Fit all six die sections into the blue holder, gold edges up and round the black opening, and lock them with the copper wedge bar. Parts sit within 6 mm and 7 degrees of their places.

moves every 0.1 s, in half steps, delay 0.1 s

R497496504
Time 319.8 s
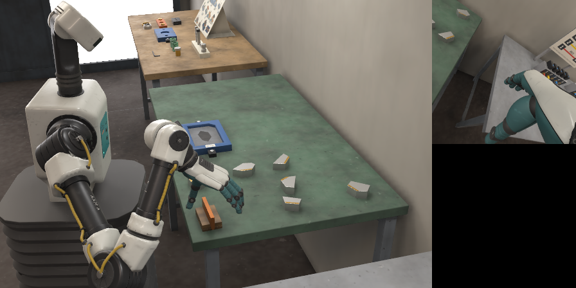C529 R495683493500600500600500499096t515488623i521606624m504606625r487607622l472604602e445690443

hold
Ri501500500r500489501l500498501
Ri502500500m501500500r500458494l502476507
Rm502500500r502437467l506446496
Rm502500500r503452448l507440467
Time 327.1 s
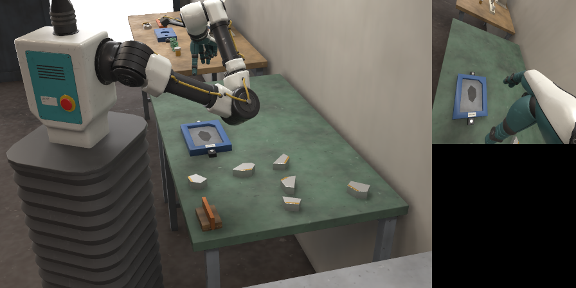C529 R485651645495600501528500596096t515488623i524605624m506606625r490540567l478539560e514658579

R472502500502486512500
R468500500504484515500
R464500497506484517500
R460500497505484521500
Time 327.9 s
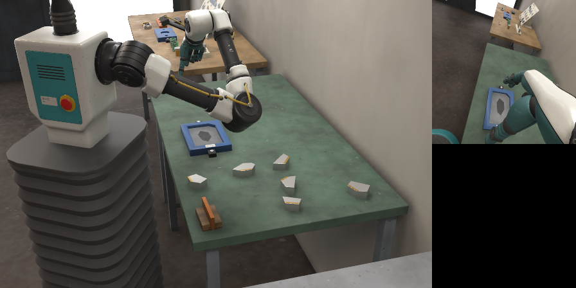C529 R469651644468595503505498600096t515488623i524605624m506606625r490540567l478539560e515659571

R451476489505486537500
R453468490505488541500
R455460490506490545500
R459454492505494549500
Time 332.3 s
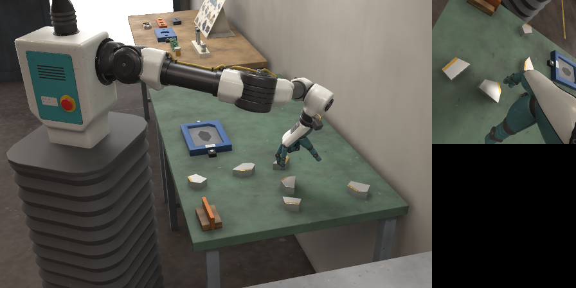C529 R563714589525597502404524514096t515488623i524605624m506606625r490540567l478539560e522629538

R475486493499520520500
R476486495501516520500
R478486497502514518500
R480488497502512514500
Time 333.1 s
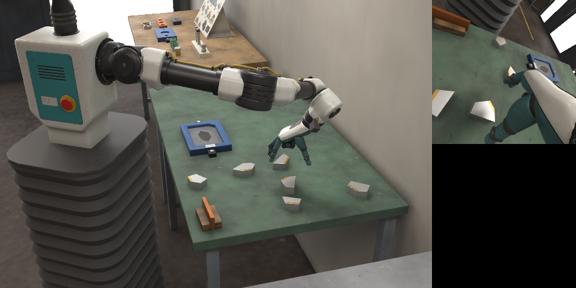C529 R555710588501600500406501534096t515488623i524605624m506606625r490540567l478539560e523628538

hold
hold
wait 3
R494494499
R492492501500502500500
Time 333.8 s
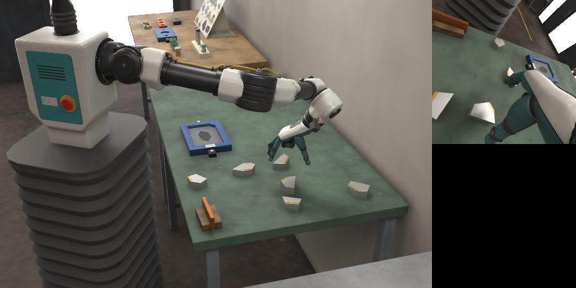C529 R555710588500600500406500535096t515488623i524605624m506606625r490540567l478539560e523629538

R492492501
hold
hold
hold
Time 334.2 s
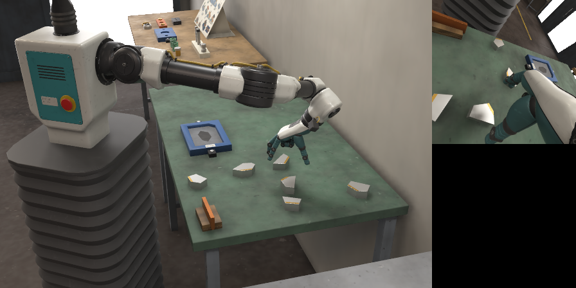C529 R554710588500600500406500535096t515488623i524605624m506606625r490540567l478539560e523626539

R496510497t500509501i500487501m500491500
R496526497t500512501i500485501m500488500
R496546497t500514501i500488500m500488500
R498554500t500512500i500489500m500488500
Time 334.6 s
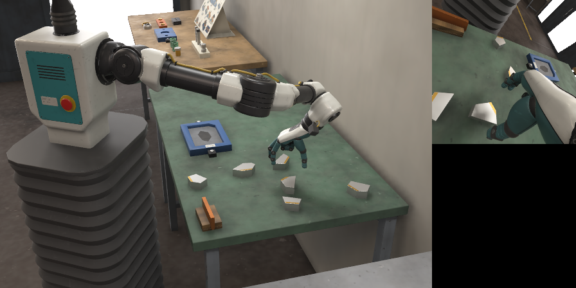C529 R554714588500600500406500535081t515498624i524592625m506596625r490540567l478539560e522632538

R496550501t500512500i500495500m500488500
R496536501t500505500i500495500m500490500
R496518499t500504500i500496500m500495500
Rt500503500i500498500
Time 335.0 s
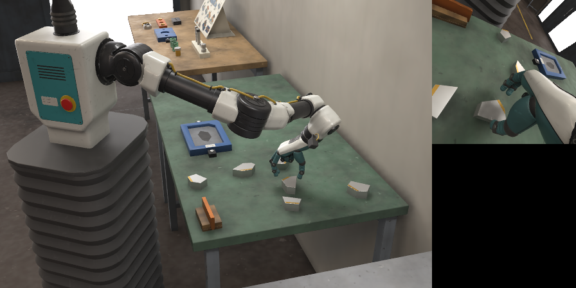C529 R554724588499600500406499535058t515510624i524584625m506582625r490540567l478539560e518646540

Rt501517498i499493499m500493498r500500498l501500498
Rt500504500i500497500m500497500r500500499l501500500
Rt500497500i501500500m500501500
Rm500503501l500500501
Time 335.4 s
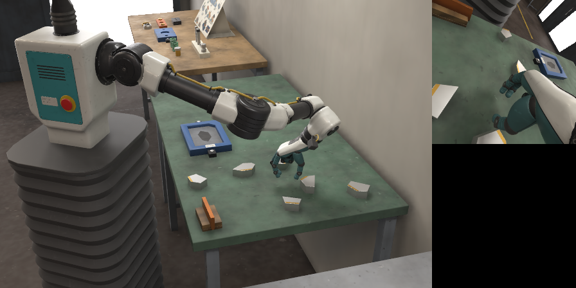C529 R554724588500600500406500535045t515518624i523579625m506578625r490540565l479539559e518647540

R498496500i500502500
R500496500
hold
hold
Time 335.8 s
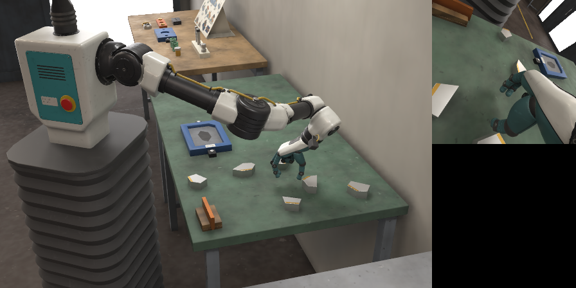C529 R555724588500600500406500535053t515513624i524581625m506581625r490540566l479539560e518648541

hold
R507488511500514500500t500490500i500510500m500511500
R519482523500530500500
R537484537500552498500t500492500
R550492551500572498500
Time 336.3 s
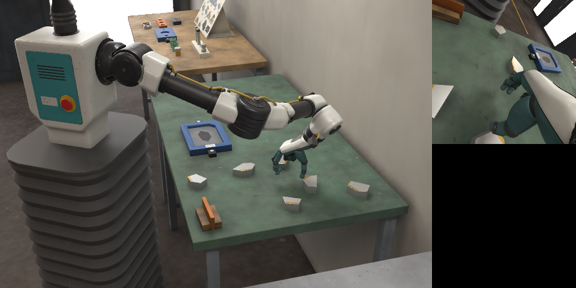C529 R557723590499600500411500545068t515506624i524589625m506589626r490540566l479539560e518647541

R558496562500584500500i500501500
R564496567500590500500
R566496563500594498500
R563496555501594496500
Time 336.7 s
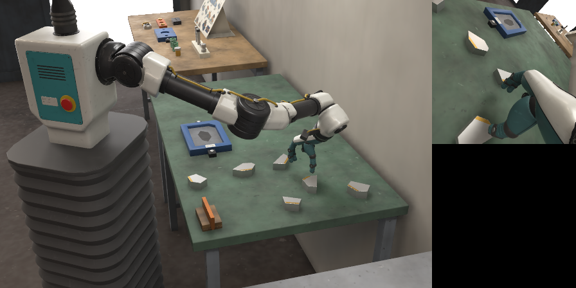C529 R570722602499600499450500587074t515502624i524591625m506591625r490540566l479539560e518650546

R557496540501590496500
R555496528500586498500
R549496513500582498500
R544496500500578498500
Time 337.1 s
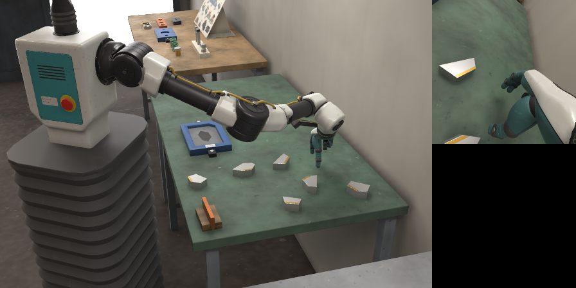C529 R583722611499600499514501599074t515502624i524591625m506591625r490540566l479539560e517652545

R538496489501574496500
R535496479501574496500
R534496470500574498500
R532496458500574498500
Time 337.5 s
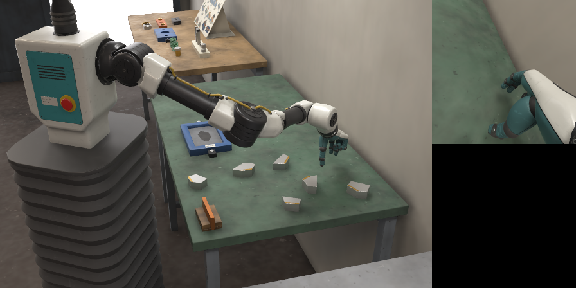C529 R592722609499600500564501577074t515502624i524591625m506591625r490540566l479539560e515654542

R532498446498576498500
R531498434498580498500
R533498422498586498500
R534498416498588500500
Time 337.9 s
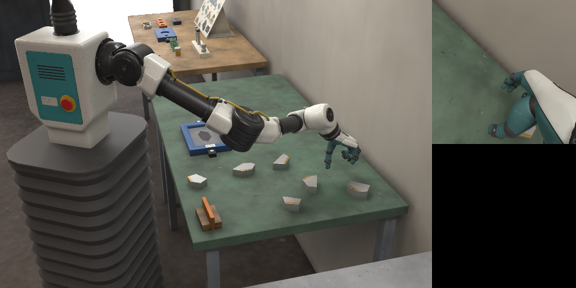C529 R600722598499600500595500530074t515502624i524591625m506591625r490540566l479539560e514657541

R533498418498586500500
R528500427498576498500
R517506446498556500500
R509508467498534500500
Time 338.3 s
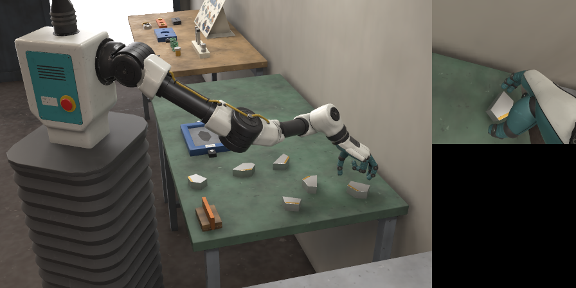C529 R608722582500600501595500470074t515502624i524591625m506591625r490540566l479539560e513661548

R500504486
R495500495498504500500
hold
hold
